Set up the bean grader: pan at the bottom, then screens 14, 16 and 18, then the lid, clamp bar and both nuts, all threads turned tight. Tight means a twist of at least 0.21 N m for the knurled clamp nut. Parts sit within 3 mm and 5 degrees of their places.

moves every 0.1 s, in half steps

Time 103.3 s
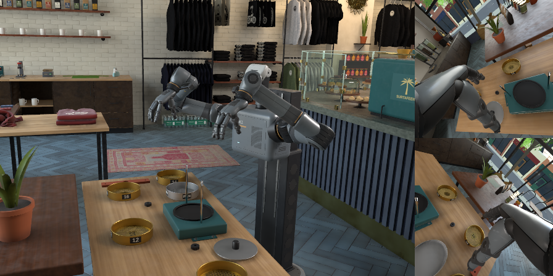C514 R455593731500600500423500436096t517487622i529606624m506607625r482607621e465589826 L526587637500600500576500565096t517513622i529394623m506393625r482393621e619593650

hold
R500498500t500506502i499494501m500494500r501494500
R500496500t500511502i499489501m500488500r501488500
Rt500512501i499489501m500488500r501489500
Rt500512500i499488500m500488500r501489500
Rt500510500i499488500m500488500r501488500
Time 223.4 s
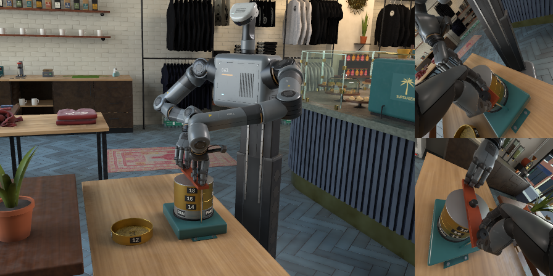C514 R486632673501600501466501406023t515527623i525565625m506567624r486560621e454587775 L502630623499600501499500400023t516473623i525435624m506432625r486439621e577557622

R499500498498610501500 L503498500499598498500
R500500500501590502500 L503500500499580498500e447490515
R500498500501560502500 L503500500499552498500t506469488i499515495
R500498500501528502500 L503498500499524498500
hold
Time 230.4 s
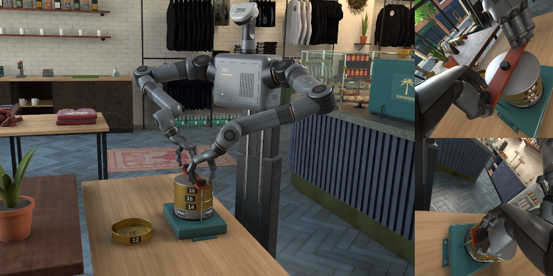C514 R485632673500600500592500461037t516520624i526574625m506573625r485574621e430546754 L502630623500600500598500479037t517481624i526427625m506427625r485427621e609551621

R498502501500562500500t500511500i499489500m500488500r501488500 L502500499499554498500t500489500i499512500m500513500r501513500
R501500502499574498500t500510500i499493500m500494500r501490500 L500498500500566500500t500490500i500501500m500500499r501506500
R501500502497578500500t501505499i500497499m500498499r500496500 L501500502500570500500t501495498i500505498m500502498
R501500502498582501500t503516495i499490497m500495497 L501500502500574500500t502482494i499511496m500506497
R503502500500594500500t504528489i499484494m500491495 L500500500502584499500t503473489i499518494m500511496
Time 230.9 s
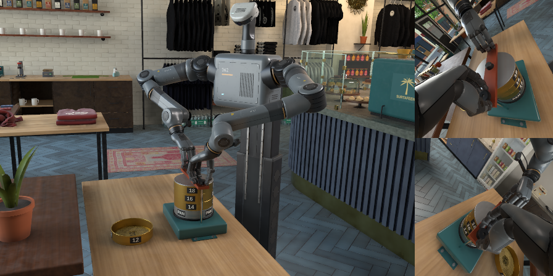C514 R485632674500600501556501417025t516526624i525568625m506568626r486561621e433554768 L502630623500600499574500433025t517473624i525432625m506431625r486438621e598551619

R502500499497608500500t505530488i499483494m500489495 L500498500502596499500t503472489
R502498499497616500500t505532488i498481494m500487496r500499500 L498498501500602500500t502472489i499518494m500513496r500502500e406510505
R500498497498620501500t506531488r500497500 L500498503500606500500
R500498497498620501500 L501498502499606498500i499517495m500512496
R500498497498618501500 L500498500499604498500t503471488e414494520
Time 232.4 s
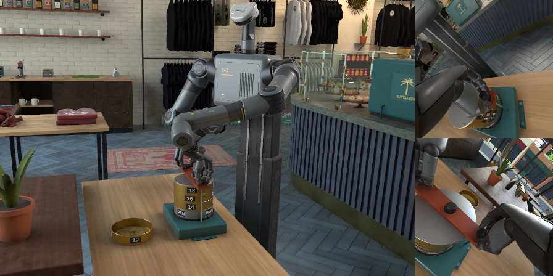C514 R486632673500600500414500450025t516525624i525567625m506567626r486559621e466598765 L502630623500600500443500418025t515475623i525435624m506432625r486439621e565554624

R501498502501422502500t499499500i500502500m500502500r500503500 L501496504498424501500t500501500i500498500m500498500r500497500
R500498503500406500500t500499500i500502500m500502500r500503500e414416551 L501498502498414501500i500498500m500497500r500497500
R501498504500400500500t500496500i500505500m500505500r499506500 L500500500500410500500t501504499i500495500m500495500r499494500
R498498504500398500500t500491499i501509499m500509499r499510500 L498500501502410499500t501510499i501490500m500490499r499490500
R500500503502400499500t501491499m500508499r499515500e427392511 L500500500500410500500t501509500i501491500m500493500r499490500e581492490
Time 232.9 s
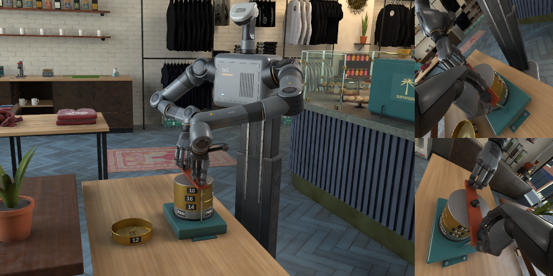C514 R486632673499600501480500402036t516520624i526573625m506573625r486567621e446577775 L502630623501600500516500401037t516480623i526429624m506426625r486432621e583554620

R498498501500400497500t501495500 L502500499498410501500t501505501r499490500
R498498501500404497500i500502500 L502500499500414503500t501500501i500497500
R497500500502408499500 L500502500501418502500
R497500500500412500500 L500502500500424500500t500499500e554476501
R494500500500418500500 L500500500500430500500
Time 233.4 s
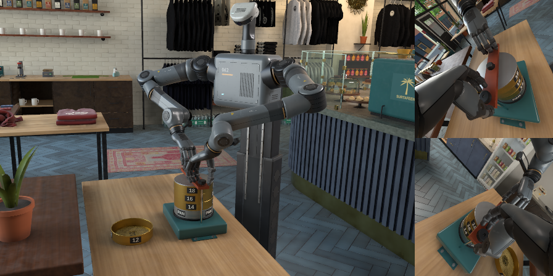C514 R486632674499600500562501422047t517515624i526578624m506578625r485578621e431551765 L502630623501600500581499441046t517485624i526422624m506421625r485422621e601550619

R494500500502424499500 L500500500500436503500
R500500500502430499500 L500502503500442503500
R503498500502440499500 L500500503500452503500
R503498500502466499500 L500500503501472502500
hold
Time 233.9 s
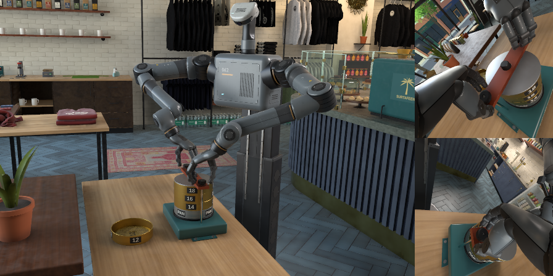C514 R485632673500600500594500466047t517515624i526578624m506578625r485578621e429543751 L502630623500600500599500484046t517484624i526422624m506421625r485422621e609550621

L498500501
hold
Rt500505500i500497500m500496500r500496500 L500500500498502501500t500496500i500503500m500504500r500504500
R500500500500506500500t500511500i499491500m500490500r501491500 L500500500498508501500t500490500i499509500m500510500r501510500
R500500500500520500500t500513500i499489500m500488500r501488500 L503500500499518498500t500488500i499511500m500513500r501513500
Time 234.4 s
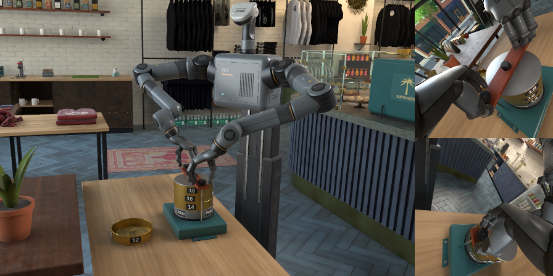C514 R485632673500600500594500465038t517520624i526574624m506574625r485574621e429543751 L502630623500600500598500482038t517480624i526426624m506426625r485426621e609550621

R500500500501544502500t500512500i499489500m500488500r501488500 L502500499499538498500t500489500i499511500m500513500r501513499
R500500500500566500500i499492500m500495500r501493500 L502500499499558498500t500490500i499510500m500503500r501506499
R501500502499574498500t502509497i500497499m500499498r500498500e511542570 L500500500500566500500t500494498i500503499m500502498r500501500
R501500502499576498500t503521493i499491497m500496497 L500502500500568500500t501482494i499509497m500506497
R503502500500580500500t504530487i499485494m500492496e532584573 L500500500500572500500t503471488i499515494m500510496
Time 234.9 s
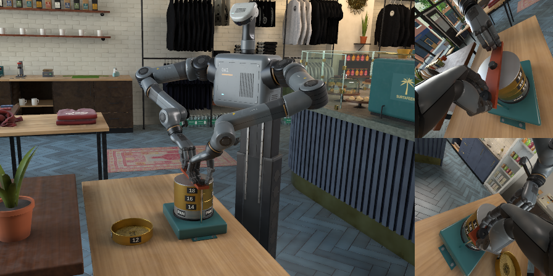C514 R485632674500600501560501420024t516528623i525568625m506568625r486564621e431550765 L502630623500600499578500437024t517473624i525433625m506432625r486437621e600548619

R504500499498594501500t504528489m500491497 L501500502502584499500
R503500497498608501500t505530488i499482494m500488496r500497500 L501500502502596499500t503470488i499518494m500513496r500503500
R502498496497618500500 L501498502499604498500e405514506
R500498497498620501500r500498500 L501498502499606498500
R499498496500620503500e592622465 L501500502499608498500t505469488
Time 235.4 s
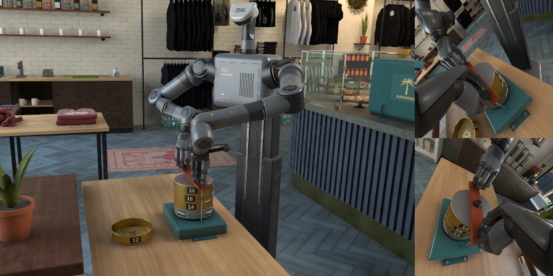C514 R486632674501600501478501402022t515528623i525566624m506567624r486561621e448580775 L502630623499600499511499401022t516472623i525434624m506433625r486439621e579552620

R499498496500618503500 L503500500499606498500
R499498498500602503500 L503498500499592498500e431494518
R499498498500580503500 L503498500499572496500
R500498500500546503500t507531488i499484495 L504500502497540497500
R500498500501518502500
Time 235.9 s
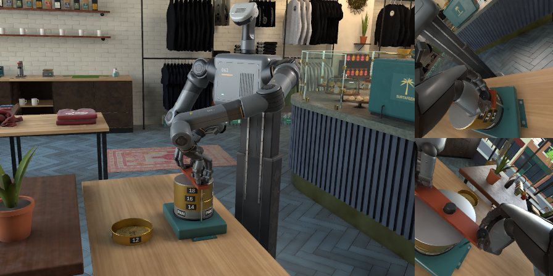C514 R486632673500600500409500458022t515528623i525566624m506567624r486561621e469600763 L502631623499600500435500424022t516473623i525435624m506433625r486439621e563552624

L504498502499502498500
hold
hold
R500498500500496500500t504524492i499487496m500492497 L504500502499498498500t504476492i499512497m500509497
R500498500500488500500t501508498i500496499m500497499 L504498502499490498500t501492498i500504499m500503499
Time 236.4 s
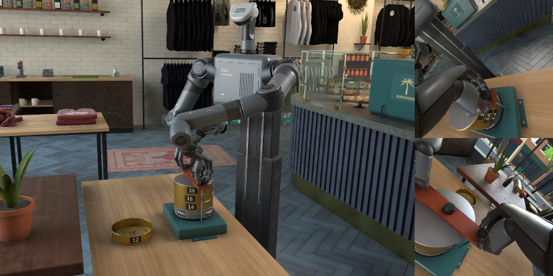C514 R486632673500600500409500459023t516528623i525566624m506567624r486561621e469600763 L502631623500600500435500424022t516473623i525435624m506433625r486439621e563552624

R500498500501468502500t500499500i500501500m500501500e463476516 L504498502499466498500t500501500i500499500m500499500r500499500
R500498500501444502500t500499500i500501500r500502500 L504498502499442498500t500501500i500499500r500498500
R500496500500422500500t500499500i500502500m500502500r500503500 L503498503498424501500t501500500i500498500m500498500r500497500
R500498503500406500500t500499500i500502500m500502500r500503500e416420550 L501498502498414501500t501501500i500497500m500498500r500497500e569498479
R500498503500400500500t499494500i501506500m500506500r499507500 L501498502500410500500t501504500i501494500m500495500r499493500
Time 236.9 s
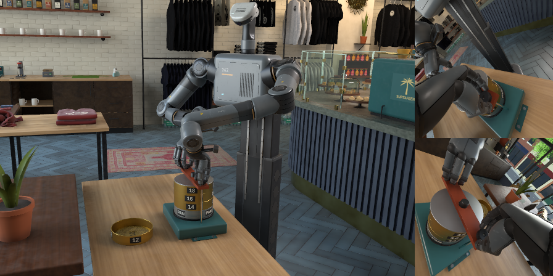C514 R486632673500600500445500416029t517524624i526569624m506569625r486564621e453587771 L502630623500600499483499402029t516477624i525432624m506431625r486436621e574552621

R498498504500400500500t500489499i501510500m500509500r499514500 L500500500502408499500t501510499i501489500m500490499r499486500
R498500504502400499500t500492500i501507500r499511500e428392509 L500502500500408500500t501508499i501492500m500492499r499487500e581492490
R498500501502398499500r499508500 L502500499500410500500t500504500
R497500500500402497500 L502500499501412502500
R497500500500408497500 L500502500501416502500
